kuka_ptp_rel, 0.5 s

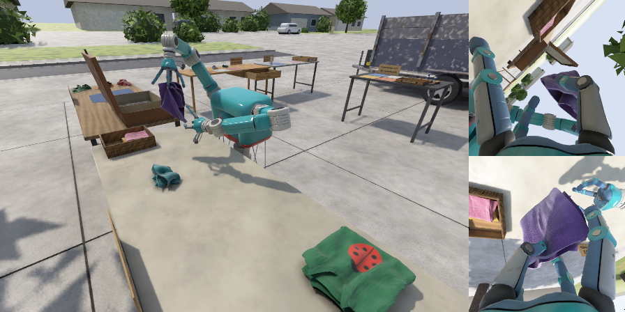R joints 154 31 -116 54 -27 86 166, 481 -8 403, 24 21 -95, 47 83 30, 2, tips 0 -5 124, 75 0 122, 0 11 125, -83 0 119. L joints 96 86 -91 125 27 20 -21, 443 119 215, 25 -96 -14, 97 25 -1, 40, tips 0 27 123, 95 0 110, 0 -27 123, -96 0 108. Torso joints 298. Base. Camera 892 1174 640, -50 -72 -49, -82 58 -1

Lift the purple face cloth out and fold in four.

R: GRIP(0.0)
L: PTP_REL {A1 -0.67, A2 -2.01, A3 1.45, A4 -0.53, A5 0.90, A6 -1.06, A7 -0.50}
